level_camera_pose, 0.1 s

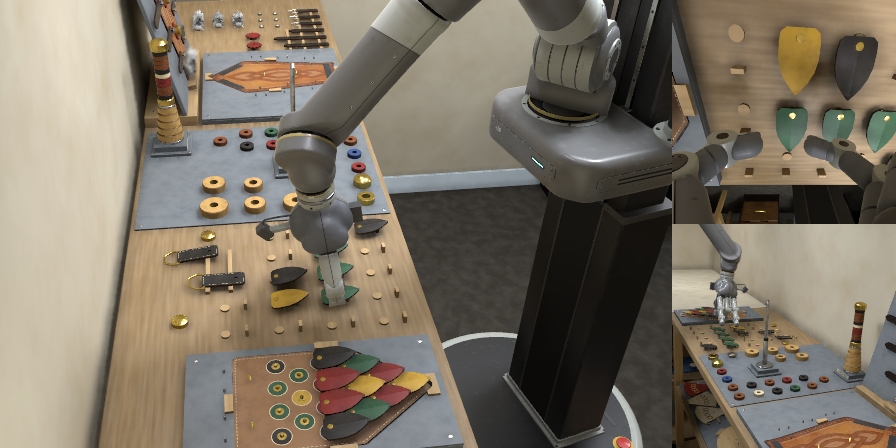R 7 806 950, 15 99 7, -15 -4 99, 40, tips 0 -33 158, 30 125 157, 0 30 161, -30 123 159. Base. Camera 861, 1 59 81, 100 -2 0
R502701488515599507485496599040t500500500i500500500m500500500r500500500 B500500500

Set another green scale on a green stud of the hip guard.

R502702491514599507486495599040r500502498
